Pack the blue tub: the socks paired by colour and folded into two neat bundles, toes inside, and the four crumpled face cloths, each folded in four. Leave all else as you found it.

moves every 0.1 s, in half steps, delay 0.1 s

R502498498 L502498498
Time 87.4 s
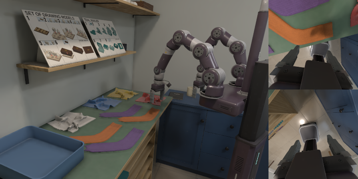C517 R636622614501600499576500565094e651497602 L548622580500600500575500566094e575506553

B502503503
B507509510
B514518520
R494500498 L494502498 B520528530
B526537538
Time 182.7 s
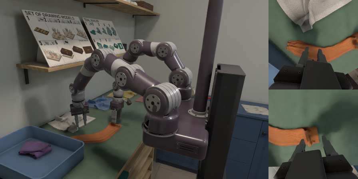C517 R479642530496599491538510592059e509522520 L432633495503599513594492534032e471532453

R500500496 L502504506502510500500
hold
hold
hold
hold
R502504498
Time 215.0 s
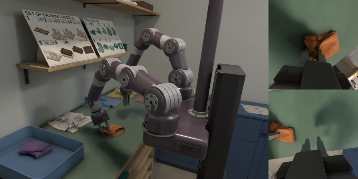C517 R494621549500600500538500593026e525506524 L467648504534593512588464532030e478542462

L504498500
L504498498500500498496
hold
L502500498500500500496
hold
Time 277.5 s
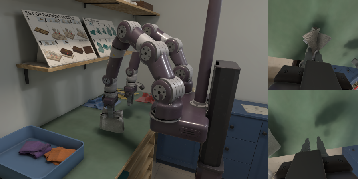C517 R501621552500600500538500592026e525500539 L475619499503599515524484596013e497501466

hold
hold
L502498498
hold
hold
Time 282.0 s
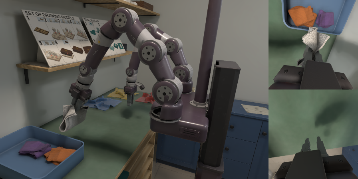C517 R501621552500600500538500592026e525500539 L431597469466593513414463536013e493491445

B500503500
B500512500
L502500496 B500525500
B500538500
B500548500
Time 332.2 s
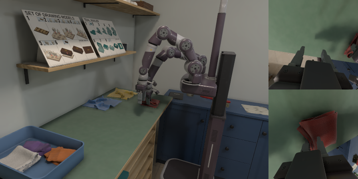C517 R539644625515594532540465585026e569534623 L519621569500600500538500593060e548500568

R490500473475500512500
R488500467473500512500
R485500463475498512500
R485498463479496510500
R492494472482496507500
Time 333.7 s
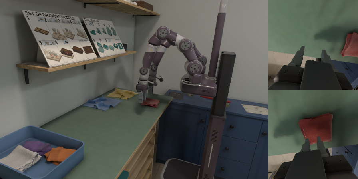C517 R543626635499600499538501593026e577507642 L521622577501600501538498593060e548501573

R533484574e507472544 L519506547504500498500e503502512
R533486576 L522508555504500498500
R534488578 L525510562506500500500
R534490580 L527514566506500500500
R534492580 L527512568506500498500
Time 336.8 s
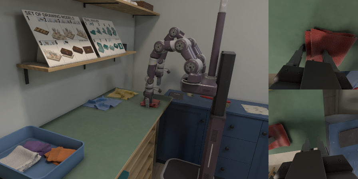C517 R565621688500600500538500593026e588499677 L538649624506599515538484591067e552526603

hold
L502502500500498500495
L502502502
L502502504502500500495
L504502504
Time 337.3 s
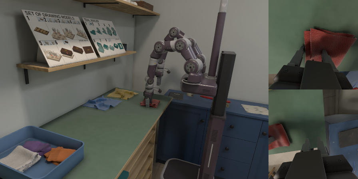C517 R565621688500600500538500593026e588499677 L538649625507598516537483591059e552526603

L502502502504500500495
L504502504504500498500
L504502504502500498495
L504502506504500500500
L504500504504500500495
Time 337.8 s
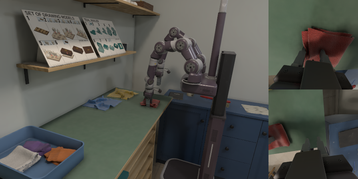C517 R565621688500600500538500593026e588499677 L539649626508598520537479590049e553527601

L504502506504500498500
L504502506504500498495
hold
L504502504502500500495
L504500506504500498500
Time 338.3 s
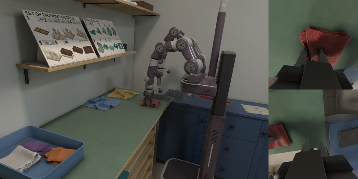C517 R565621688500600500538500593026e588499677 L539649627509597523537476590036e554528601

L504500506504500498495
L504502506504500500500
L504502504504500500495
L504502504504500498500
L502502504502500498495
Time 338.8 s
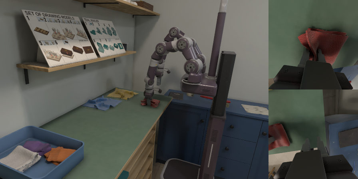C517 R565621688500600500538500593026e588499677 L540649629511596527537471588027e554528599

hold
L502502500500498500495
hold
L502502500500500500495
hold
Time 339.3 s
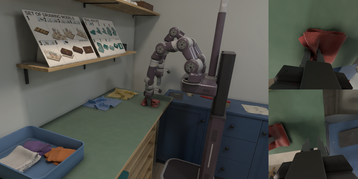C517 R565621688500600500538500593026e588499677 L540648629511595528536470588020e554528599

hold
L502494500498500502492
L504482504
L504470506496500502500
L505458508496500502493
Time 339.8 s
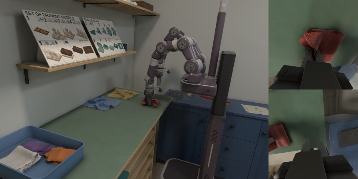C517 R565621688500600500538500593026e588499677 L541645630510596526536472589016e555525600

L507452508496500500500
L507452508496500500500
L505454508494502502500
L505454508492504503494
L503454508492506503500
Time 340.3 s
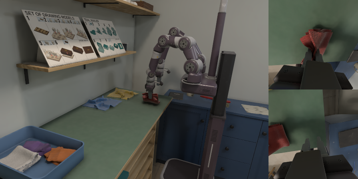C517 R565621688500600500538500593026e588499677 L542632633509597521538477590014e559512603

L503456508492506503500
L502464506494504502500
L502474504494504502500
L502486500
hold
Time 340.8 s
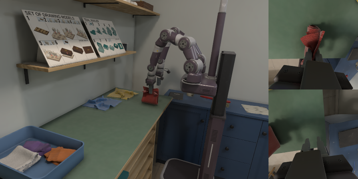C517 R565621688500600500538500593026e588499677 L542624635507598516542483589014e561505604

hold
hold
hold
hold
hold
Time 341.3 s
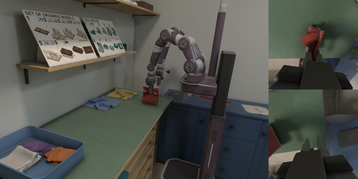C517 R565621688500600500538500593026e588499677 L542624634508598516542483589014e561505604

hold
hold
hold
hold
hold
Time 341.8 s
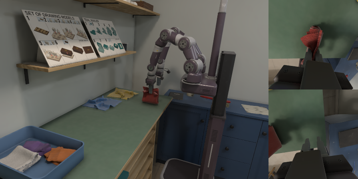C517 R565621688500600500538500593026e588499677 L542624634508598516542483589014e561505604

hold
hold
hold
hold
hold
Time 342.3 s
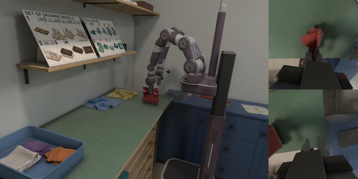C517 R565621688500600500538500593026e588499677 L542624634508598516542483589014e561505604

hold
hold
hold
hold
hold
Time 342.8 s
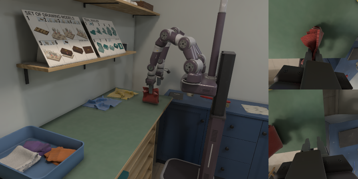C517 R565621688500600500538500593026e588499677 L542624634508598516542483589014e561505604

L498490496500508502500
L491480491500516502500
L487470483498524500500
L482466479496530500500
L480464477496532502500
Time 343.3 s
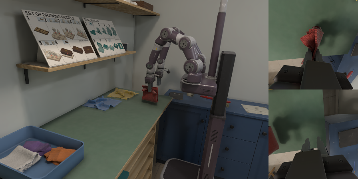C517 R565621688500600500538500593026e588499677 L539618632509599513556484581014e561502601

L478466477498534502500
L478468477498534502500
L478470477498534502500
L478472477498534502500
L476474476498534502500
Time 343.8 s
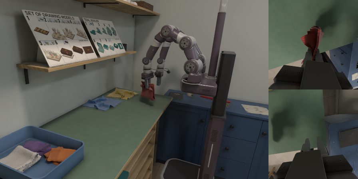C517 R565621688500600500538500593026e588499677 L532610626511599509579486559014e561498596

L476476476498532500500
L478476475500532500500
L478476475500534502500
L476478474498534502500
L476482474498534500500
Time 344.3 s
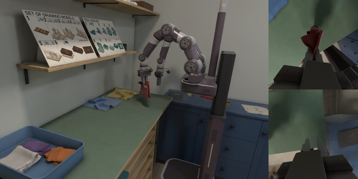C517 R565621688500600500538500593026e588499677 L526603619512599504594487532014e560496592

L476482474500532500500
L476484474500532502500
L476486474500534502500
L476488472498534502500
L474490472498532502500
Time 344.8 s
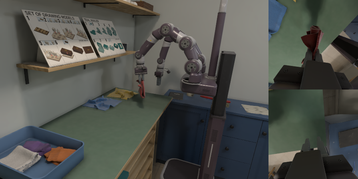C517 R565621688500600500538500593026e588499677 L518600612512599500599488501013e557496589

L474490472500534502500
L474490472500534502500
L474492472500534502500
L476494472500532502500
L480496475500526502500
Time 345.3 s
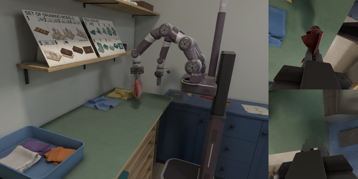C517 R565621688500600500538500593026e588499677 L511598604510599497595489470013e555496586

L487496483500518502500
L493496492500510500500
hold
hold
hold
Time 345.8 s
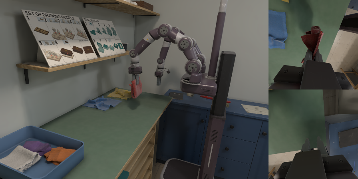C517 R565621688500600500538500593026e588499677 L508598602510599496592490462013e554497585

hold
hold
hold
hold
B500502500
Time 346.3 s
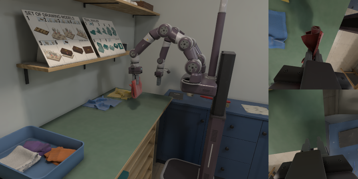C517 R565621688500600500538500593026e588499677 L508598602510599496592490463013e554497585

B500507500
B500513500
B501519500
B501524500
L500500494 B501529500
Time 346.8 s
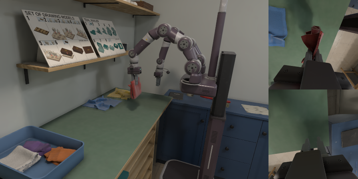C517 R562621681499600500538500593026e584499670 L505597595510599496592490463013e550497578

B500533500
B501538500
B501543501
B501548501
B501551500
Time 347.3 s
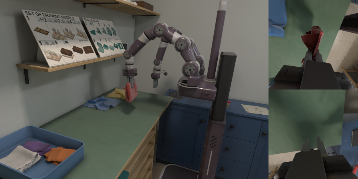C517 R552621661499600500538500593026e575499650 L496598575510599496592490463013e541497557

B501555500
B501559500
B502562500
B502564501
B502567501
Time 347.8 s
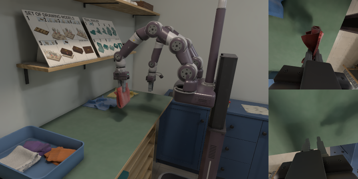C517 R539621631500600500537500593026e562499620 L482598544510599496592490463013e527497527

B501569500
B501571500
B502572501
B502573501
B502573500
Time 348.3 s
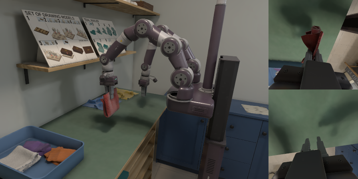C517 R522621595500600500537500593026e545499584 L466598508510599496592490463013e511497491

B502573500
B502572500
B501571501
B501571501
B502569500
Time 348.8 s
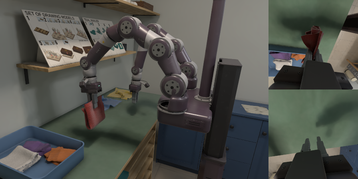C517 R506621558500600500537500593026e529499548 L450598471510599496592490463013e495497455

B502567500
B501564501
B501562501
B502559500
B502555500
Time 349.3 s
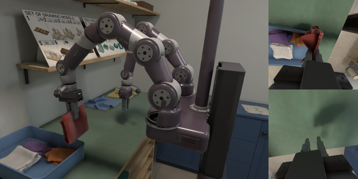C517 R491621526500600500537500593026e514499515 L435598439510599497592490463013e481497423

B501551500
B501547500
B501543500
B501538500
B500533500
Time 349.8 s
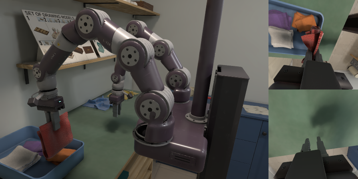C517 R481621503500600500537500593026e504499492 L425598416510599497592490463013e470497400

B500528501
B501523501
B501518500
B500513500
B500507500
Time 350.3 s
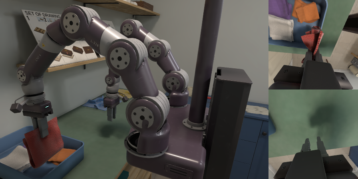C517 R476621492500600500537500593026e499499482 L420598405510599497592489463013e465497389

hold
hold
hold
hold
hold
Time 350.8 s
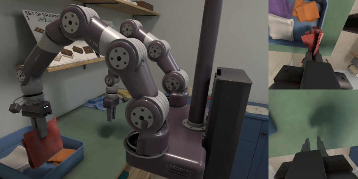C517 R476621492500600500537500593026e499499481 L420598405510599496592490463013e465497388

hold
hold
hold
L502500502
L502510504
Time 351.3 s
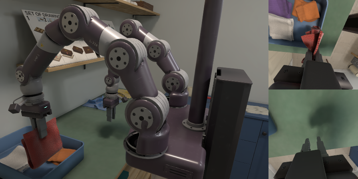C517 R476621492500600500537500593026e499499481 L420598405510599496592490463013e465497388

L505522508500502498500
L505538512
L503548512498502498500
L505554508498502498500
L504556504500502496500
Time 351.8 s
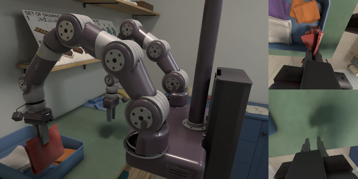C517 R476621492500600500537500593026e499499481 L421609407512599495592487463013e460504392

L502554500500502496500
L502552500498500496500
L500548500498500496500
L500544500
L492538503500500498500
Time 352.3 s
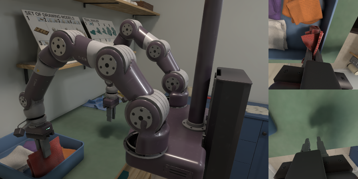C517 R476621492500600500537500593026e499499481 L420624408516598493591483463013e454515395

L484532507498500496500
L479528510498500496500
L475528510
L477530510500500498500
L477530510
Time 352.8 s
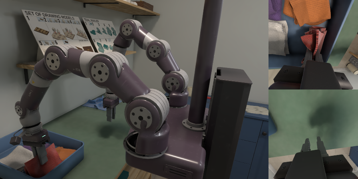C517 R476621492500600500537500593026e499499481 L414633410519598492591479463013e448526397

L477530510
L477530510
L480530507
L482528507
L486528505
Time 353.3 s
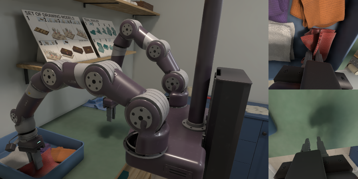C517 R476621492500600500537500593026e499499481 L408641413520598492590479463013e444538398

L492526505
L498520502
L502514500
hold
L502506498
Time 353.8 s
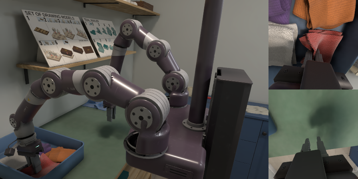C517 R476621492499600500537500593026e499499481 L406645414519598492591479463013e443543399

hold
hold
hold
L504502498500500500529
L502500498500500502500
L500496500
